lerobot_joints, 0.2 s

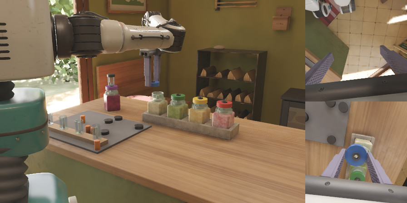R joints 80 69 -66 65 -99 101 -44, 471 -569 178, 0 1 -100, 62 -78 -1, 57. L joints -28 134 53 127 129 -79 63, 316 197 289, 0 0 -100, 0 100 0, 128. Torso joints 384. Base. Camera -701 -144 439, 91 -33 -27, -34 -94 0
{"right_j1.pos": 79.7, "right_j2.pos": 68.5, "right_j3.pos": -66.4, "right_j4.pos": 64.6, "right_j5.pos": -99.0, "right_j6.pos": 101.2, "right_j7.pos": -44.1, "right_grip.pos": 44, "left_j1.pos": -28.1, "left_j2.pos": 133.5, "left_j3.pos": 52.8, "left_j4.pos": 127.0, "left_j5.pos": 129.1, "left_j6.pos": -79.2, "left_j7.pos": 63.0, "left_grip.pos": 100, "t1.pos": 383.9, "forward.pos": 0.0, "left.pos": 0.0, "turn_left.pos": 0.0}

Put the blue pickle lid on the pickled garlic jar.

{"right_j1.pos": 81.5, "right_j2.pos": 67.4, "right_j3.pos": -66.7, "right_j4.pos": 58.7, "right_j5.pos": -101.0, "right_j6.pos": 101.5, "right_j7.pos": -57.1, "right_grip.pos": 40, "left_j1.pos": -28.1, "left_j2.pos": 133.5, "left_j3.pos": 52.8, "left_j4.pos": 127.0, "left_j5.pos": 129.1, "left_j6.pos": -79.3, "left_j7.pos": 63.0, "left_grip.pos": 100, "t1.pos": 383.9, "forward.pos": 0.0, "left.pos": 0.0, "turn_left.pos": 0.0}
